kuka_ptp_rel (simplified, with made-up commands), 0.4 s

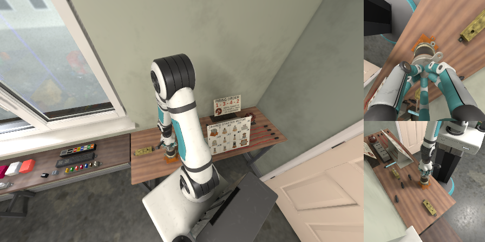R joints 12 25 138 -7 17 35, 394 -80 211, 0 -4 -100, 76 -65 3, 16, tips 0 -15 146, 14 -5 146, 10 13 146, -11 14 146, -15 -5 146. Torso joints 866. Base. Camera 1 136 1008, 49 -42 -76, -65 -76 0

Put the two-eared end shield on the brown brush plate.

PTP_REL {A1 0.18, A2 -0.13, A3 0.01, A4 0.05, A5 0.11, A6 -0.23}
GRIP(18.7)
SET_thumb({thumb_x 0.0, thumb_y -14.8, thumb_z 8.3})
SET_index({index_x 21.2, index_y -8.6, index_z 13.1})
SET_middle({middle_x 14.1, middle_y 18.7, middle_z 14.3})
SET_ring({ring_x -14.6, ring_y 19.6, ring_z 14.6})
SET_little({little_x -23.3, little_y -7.6, little_z 14.4})
